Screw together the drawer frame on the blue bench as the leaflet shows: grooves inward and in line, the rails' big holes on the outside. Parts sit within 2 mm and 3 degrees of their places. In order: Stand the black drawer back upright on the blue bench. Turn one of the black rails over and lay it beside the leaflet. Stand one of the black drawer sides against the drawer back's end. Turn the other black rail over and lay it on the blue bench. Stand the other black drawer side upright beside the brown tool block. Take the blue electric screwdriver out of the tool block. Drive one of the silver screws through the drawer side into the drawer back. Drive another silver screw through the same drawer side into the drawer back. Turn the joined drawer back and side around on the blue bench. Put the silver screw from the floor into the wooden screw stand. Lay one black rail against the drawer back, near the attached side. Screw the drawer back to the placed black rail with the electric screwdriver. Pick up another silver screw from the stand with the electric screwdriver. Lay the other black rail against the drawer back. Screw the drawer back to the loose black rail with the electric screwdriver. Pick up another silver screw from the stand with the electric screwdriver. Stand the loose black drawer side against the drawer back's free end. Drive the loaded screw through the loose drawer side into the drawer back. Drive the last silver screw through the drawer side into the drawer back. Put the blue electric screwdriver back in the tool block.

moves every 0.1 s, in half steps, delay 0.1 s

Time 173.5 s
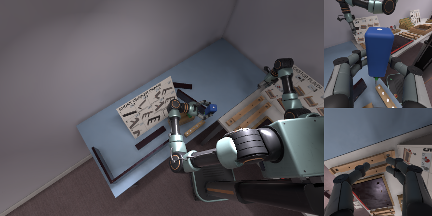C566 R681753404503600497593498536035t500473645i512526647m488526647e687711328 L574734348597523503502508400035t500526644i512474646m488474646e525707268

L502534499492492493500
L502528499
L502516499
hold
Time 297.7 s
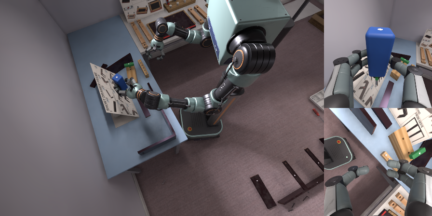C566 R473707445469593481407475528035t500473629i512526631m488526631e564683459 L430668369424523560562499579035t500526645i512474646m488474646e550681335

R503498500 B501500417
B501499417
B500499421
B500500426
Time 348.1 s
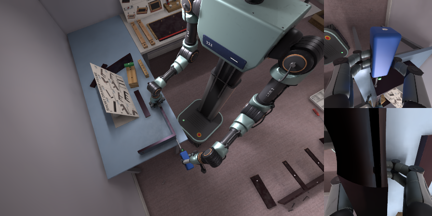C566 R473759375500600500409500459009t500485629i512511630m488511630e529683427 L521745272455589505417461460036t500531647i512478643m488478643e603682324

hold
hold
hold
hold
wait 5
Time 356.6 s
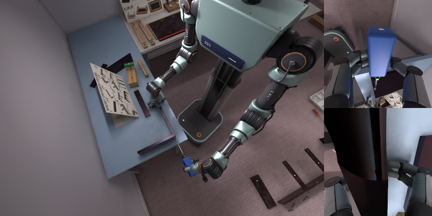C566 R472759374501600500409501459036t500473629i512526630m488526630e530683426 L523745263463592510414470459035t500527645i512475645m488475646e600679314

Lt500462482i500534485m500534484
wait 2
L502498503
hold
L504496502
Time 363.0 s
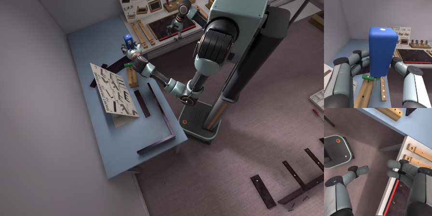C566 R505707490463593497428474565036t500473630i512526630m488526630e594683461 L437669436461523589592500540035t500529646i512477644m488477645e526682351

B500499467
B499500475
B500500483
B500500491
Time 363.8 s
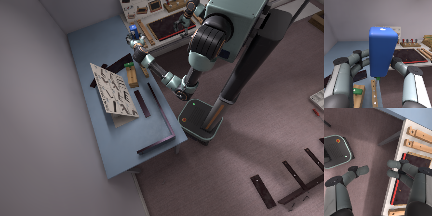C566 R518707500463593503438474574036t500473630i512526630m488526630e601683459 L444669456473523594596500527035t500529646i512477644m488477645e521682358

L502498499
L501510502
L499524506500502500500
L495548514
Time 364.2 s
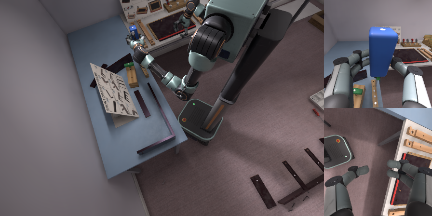C566 R518707500464593503438474574036t500473630i512526630m488526630e601683459 L443671456473523594596499527035t500529646i512477644m488477645e521682358

L493566520500504500500
L491582524500504500500
L489588523500504500500
L491582519501504502500
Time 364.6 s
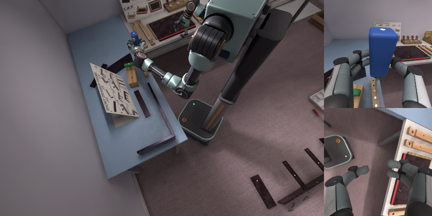C566 R518707500464593503438474574036t500473630i512526630m488526630e601683459 L441686461476523594597499525035t500529646i512477644m488477645e521682361

L495572514
L498560507
L500544500
L503532498
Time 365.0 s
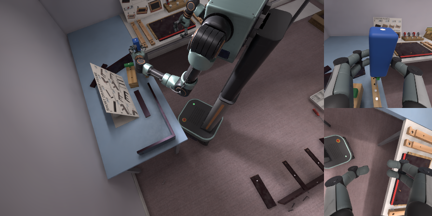C566 R518707500464593503438474574036t500473630i512526630m488526630e601683459 L439700463477523595597500523035t500529646i512477644m488477645e520682365

L503518498
L502506499
hold
hold
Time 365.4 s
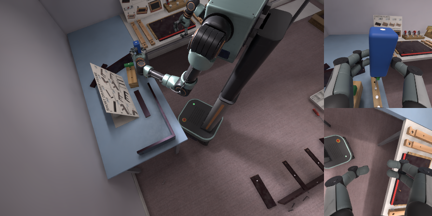C566 R518707500463593503438474574036t500473630i512526630m488526630e601683459 L440704463477523595597500523035t500529646i512477644m488477645e520682365

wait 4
L503496498
hold
hold
hold
L500500497499506498500
L499506496499510498500
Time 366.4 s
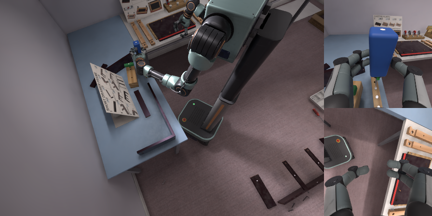C566 R518707500464593503438474574036t500473630i512526630m488526630e601683459 L440704463478523595597500523035t500529646i512477644m488477645e520682365

L498508497500512497500
L498506497500510497500
L500502497
hold
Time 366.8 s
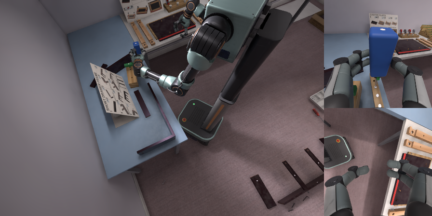C566 R518707500464593503438474574036t500473630i512526630m488526630e601683459 L439706463485524596599498515035t500529646i512477644m488477645e515681365

hold
hold
hold
hold
L502498499
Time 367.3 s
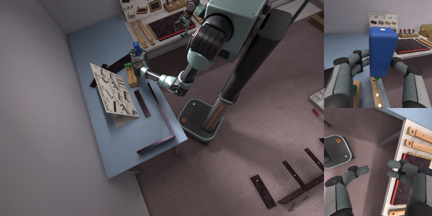C566 R518707500463593503438474574036t500473630i512526630m488526630e601683459 L439707463486524596599498515035t500529646i512477644m488477645e515681365

L503500500501500502500
L503502500
L503504500
L502504499
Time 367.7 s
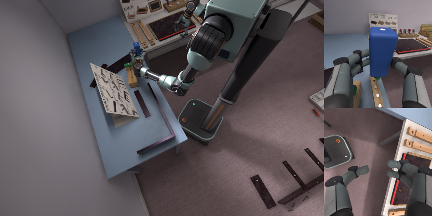C566 R518707500464593503438474574036t500473630i512526630m488526630e601683459 L439707463485523596599498515035t500529646i512477644m488477645e515681365

L502506499
L502506499
L503510498
L503512498
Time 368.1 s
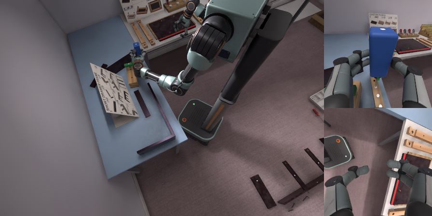C566 R518706500463593503438474574036t500473630i512526630m488526630e601683459 L439708463485523596599499515035t500529646i512477644m488477644e514681366

L503512498
hold
hold
Lt500459481m500533483
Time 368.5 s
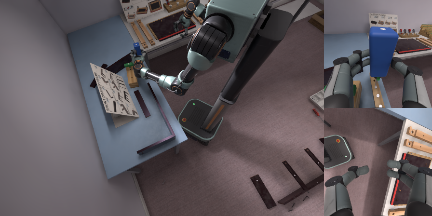C566 R518707500463593503438474574036t500473630i512526630m488526630e601683459 L439709463485522596599499515035t500529646i512477644m488477644e514680366

hold
hold
hold
hold
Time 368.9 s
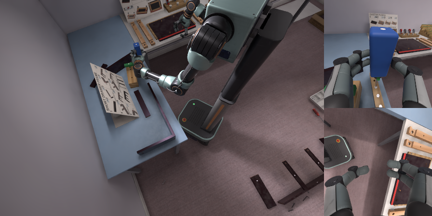C566 R518707500463593503438473574036t500473630i512526630m488526630e601683459 L439709463485522596599499515035t500529646i512477644m488477644e514680366

hold
hold
hold
hold
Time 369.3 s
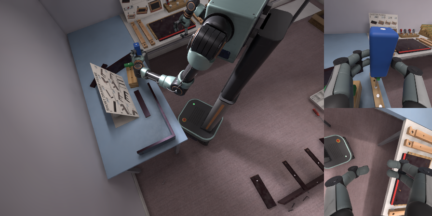C566 R518707500463593503438474574036t500473630i512526630m488526630e601683459 L439709463485522596599499515035t500529646i512477644m488477644e514680366

hold
hold
hold
hold
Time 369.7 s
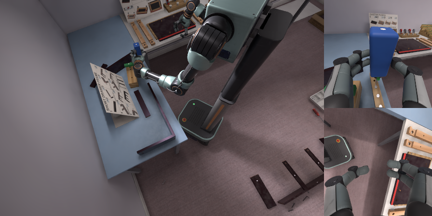C566 R518707500463593503438474574036t500473630i512526630m488526630e601683459 L439709463485522596599499515035t500529646i512477644m488477644e514680366

hold
L503504498
L503500498
L503492498
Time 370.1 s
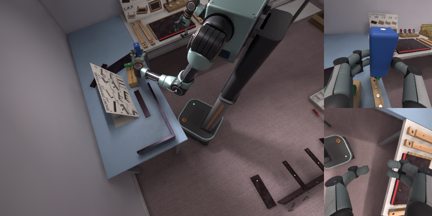C566 R518707500463593503438474574036t500473630i512526630m488526630e601683459 L439709463485523596599499515035t500529646i512477644m488477644e514681366

L503482498
L502466499
L503454498
L505444496
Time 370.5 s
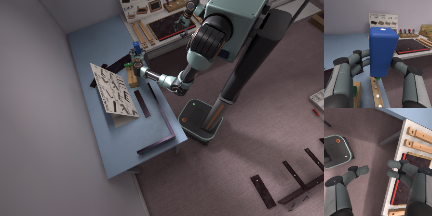C566 R518707500464593503438474574036t500473630i512526630m488526630e601683459 L439705463485523596599498515035t500529646i512477644m488477644e515681365

L505438496
L505430496
L509426496
L514420492
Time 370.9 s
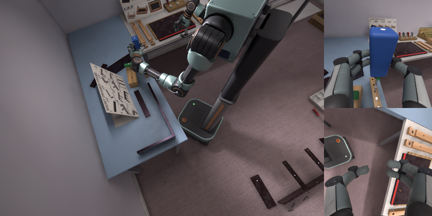C566 R518707500464593503438474574036t500473630i512526630m488526630e601683459 L440692463485523596599499515035t500529646i512477644m488477644e516681364

L517416490
L519418489
L519422489
L517432490
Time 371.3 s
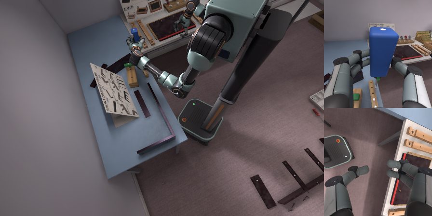C566 R518707500464593503438474574036t500473630i512526630m488526630e601683459 L442678461485524596599498516035t500529646i512477644m488477644e516681362

L514444492
L510460493
L506474495
L505484496
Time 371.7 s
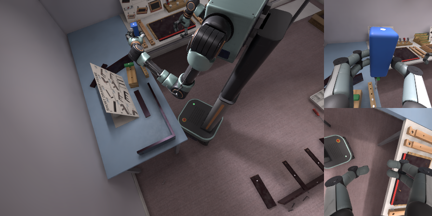C566 R518707500464593503438474574036t500473630i512526630m488526630e601683459 L445666459485523596599499516035t500529646i512477644m488477644e515681360

hold
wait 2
B500500502
B500500507
B500500515
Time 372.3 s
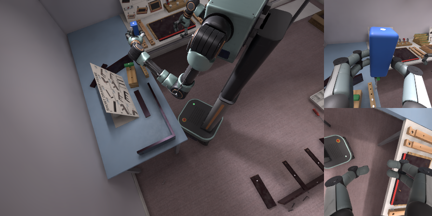C566 R518707500463593502438474574036t500473630i512526630m488526630e601683459 L445665459485523596599498516035t500529646i512477644m488477644e515681360

B500500523
B500501532
B500501539
B501501546
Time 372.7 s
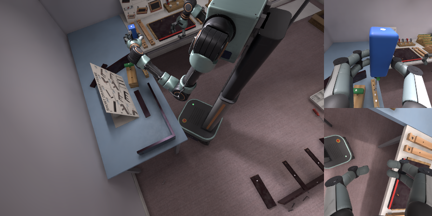C566 R512707496463593500433474570036t500473630i512526630m488526630e597683460 L442665451479523595598498522035t500529646i512477644m488477644e517681356

B501500554
B501501560
B500501566
B500501569
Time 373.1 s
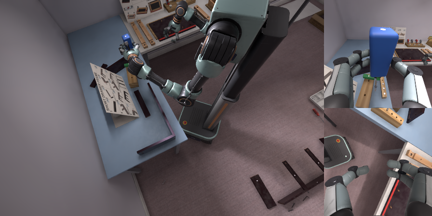C566 R497707484464593495423474559036t500473630i512526630m488526630e587683461 L435665429465523591593498536035t500529646i512477644m488477644e524681347

B500501575
L504496499 B501501580
B501501582
B501501586
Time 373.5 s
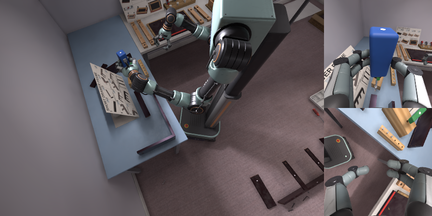C566 R481707464466593487413474541036t500473630i512526630m488526630e574683461 L432665397447523582584498555035t500529646i512477644m488477644e536681335

B500501586
B500501588
B500501587
B501502585
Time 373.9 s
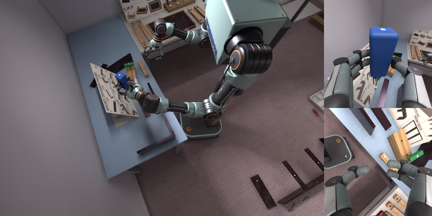C566 R468707437470593479405474518036t500473630i512526630m488526630e558683457 L437665359428523566567498574035t500529646i512477644m488477644e553681326

B501502586
B501501584
B500501579
B500501576
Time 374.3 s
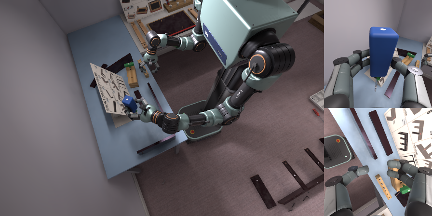C566 R462707411475593473404474497036t500473630i512526630m488526630e545683449 L449665329416523549550498587035t500529646i512477644m488477644e571681321

B501501571
B501500565
B500501561
B500501554
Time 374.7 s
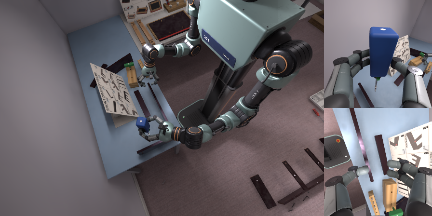C566 R463706382482593468407474475036t500473630i512526630m488526630e535683440 L469665299407523528528498596035t500529646i512477644m488477644e588681320

B500501548
B501500540
B500500532
B500500524
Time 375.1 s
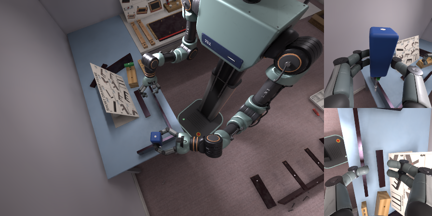C566 R466707365487593466412474462036t500473630i512526630m488526630e529683432 L484665283404523514514498599035t500529646i512477644m488477644e599681321

B500501517
hold
hold
hold
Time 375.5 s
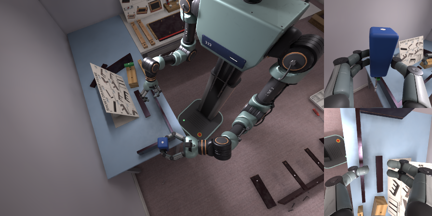C566 R468707359489593465414474457036t500473630i512526630m488526630e528683429 L490665279403523509509498600035t500529646i512477644m488477644e603681322

hold
hold
hold
hold
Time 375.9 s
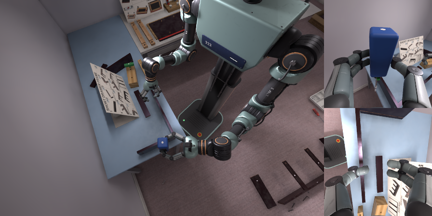C566 R468707359489593465414474457036t500473630i512526630m488526630e528683430 L490665279403523509509498600035t500529646i512477644m488477644e603681322

R504510509506502498500t500498500i500501500m500502500 L504504499503498498500
R507524520512502496500t500496500i500504500m500504500 L505512496509496496500
R511544532521504492500 L506524491517494490500
R516560543529506489500 L508532487524492485500
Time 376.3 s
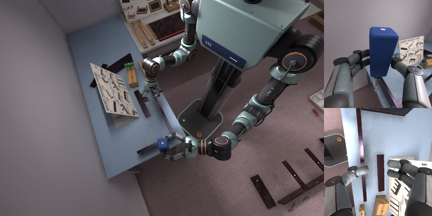C566 R468709361490595469413476457038t500471630i512527630m488527630e528683429 L490667278403524508507495600035t500529646i512477644m488477644e603681322

R518570549535506487500 L509544481530488480500
R517570550536506488500 L513554478538486477500
R514554539528506491500 L517562473543482474500
R509534526516504495500 L520562473543480474500
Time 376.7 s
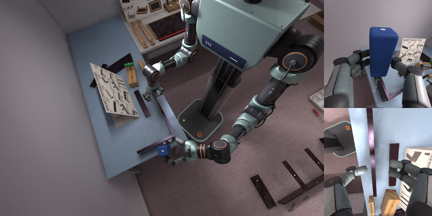C566 R471723371497600492410494457043t500469630i512530630m488530630e530683428 L492676274407535507498474596035t500529646i512477644m488477644e603680320

R505516514508502497500 L523564473543476474500
L525562474543474474500
L527558475540474473500
L530560473541472472500
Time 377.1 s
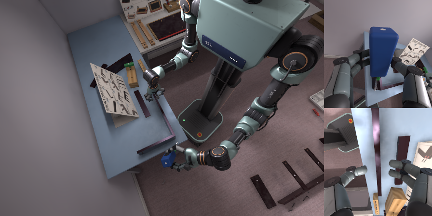C566 R473728374500600500409500459043t500469630i512530630m488530630e530683427 L496691268414550506476448582035t500529646i512477644m488477644e604679317

L533558473540470473500
L535556474538468474500
L537552475537466475500
R502498503 L538552477535466474500
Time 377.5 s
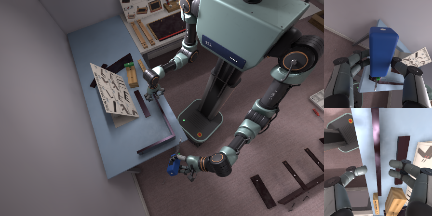C566 R472728374500600500409500459043t500469630i512530630m488530630e530683427 L503704262423564506450435557035t500529646i512477644m488477644e605678313

L541550478535464474500
L543548478533462473500
L546546478531462475500
L548546477531460475500
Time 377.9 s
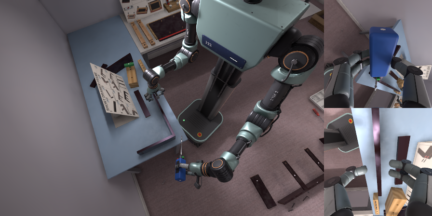C566 R473728374500600500409500459043t500469630i512530630m488530630e531683427 L511716257435576505427436524035t500529646i512477644m488477644e605677310

L551542478531460475500
L550540480528460474500
L547542483523462478500
L543548484519464479500
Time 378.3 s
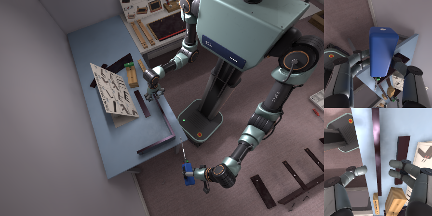C566 R473728374500600500409500459043t500469630i512530630m488530630e531683427 L521726252448585506415449488035t500529646i512477644m488477644e606676307

L536554488517470483500
L528558494512478486500
L514558502507486492500
L504556509504492495500
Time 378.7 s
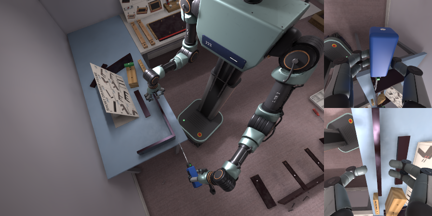C566 R473728374500600500409500459043t500469630i512530630m488530630e531683427 L529738249458590507415463463035t500529646i512477644m488477644e605675305

L497548520
L490534527
L490520530
L490508527
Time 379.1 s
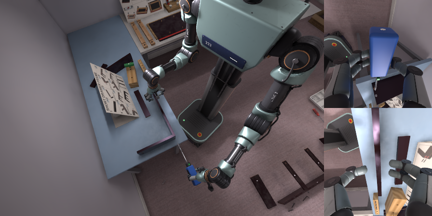C566 R473728374500600500409500459043t500469630i512530630m488530630e531683427 L529749252460591507415466460035t500529646i512477644m488477644e601675308

L494498522
L496496515
L497496510
hold
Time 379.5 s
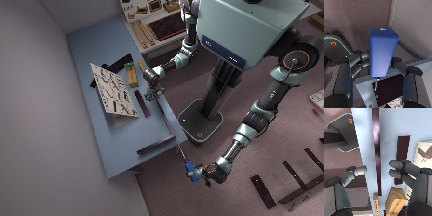C566 R473728374500600500409500459043t500469630i512530630m488530630e531683427 L527750256460591507415466460035t500529646i512477644m488477644e601677311

hold
hold
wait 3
R500512503t500504499i500499500m500499500
R501528504t500510497i500495498m500495498
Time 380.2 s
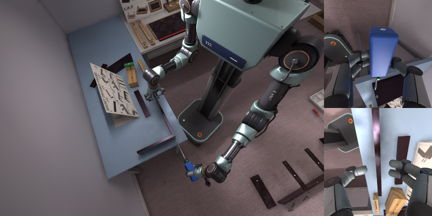C566 R473728374500600500409500459043t500469630i512530630m488530630e531683427 L527750256460591507415466460035t500529646i512477644m488477644e601677311

R501550504t500504500i500499500m500499500
R499568506501500502500t500508498i500494498m500494498
R500578507t500511496i500490497m500490497
R501576504500500500500t500497501i500499501m500499501
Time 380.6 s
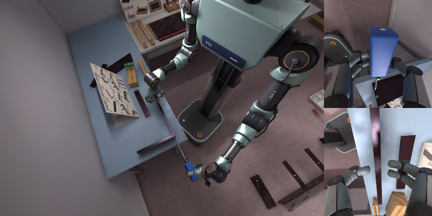C566 R472738374500600500409500459034t500476628i512527630m488527630e531683428 L527750256460591507415466460035t500529646i512477644m488477644e601677311

R501572504
R500562503
R501552504
R501538502
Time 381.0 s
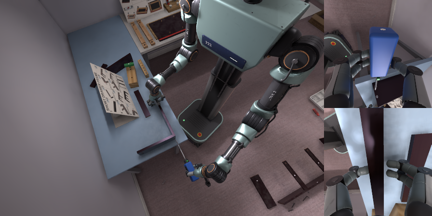C566 R472753375500600501409500459034t500474629i512525630m488525630e530683428 L527750256460591507415466460035t500529646i512477644m488477644e601677311

R501522502
R501510502
R501504502
hold
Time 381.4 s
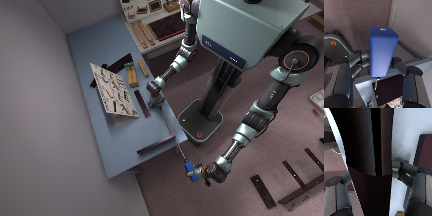C566 R472759375500600500409500459035t500473629i512526631m488526631e529683428 L527750256460591507415466460035t500529646i512477644m488477644e601677311

hold
Rt500504500i500496500m500496500
Rt500505500i500495500m500495500
Ri500495500m500495500
Rt500503500i500495500m500495500
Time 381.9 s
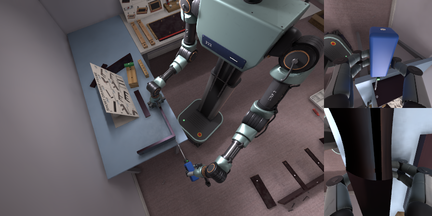C566 R472759375500600500409500459030t500476629i512523631m488523631e529683428 L527750256460591507415466460035t500529646i512477644m488477644e600677311

Rt500502500i500495500m500495500
Rt500502500i500495500m500495500
Rt500503500i500495500m500495500
Rt500504500i500495500m500495500
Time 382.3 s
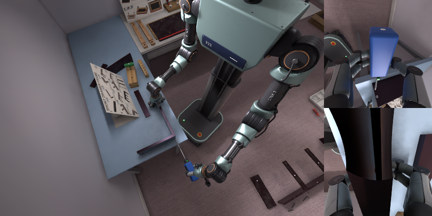C566 R472759375500600500409500459021t500479629i512518631m488518631e529683428 L527750256460591507415466460035t500529646i512477644m488477644e600677311

Rt500504500i500495500m500495500
Rt500504500i500495500m500498500
Rt500504500i500501500m500501500
Rt500504500i500501500
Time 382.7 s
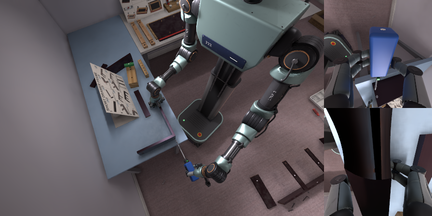C566 R472759375500600500409500459013t500483630i512513631m488514631e529683428 L527750256460591507415466460035t500529646i512477644m488477644e600677311

Rt500507495i500492496m500492496
Rt500515489i500484491m500484491
Rt500520483i500478486m500479487
Rt500520484i500480487
Rt500521484i500479487m500480488
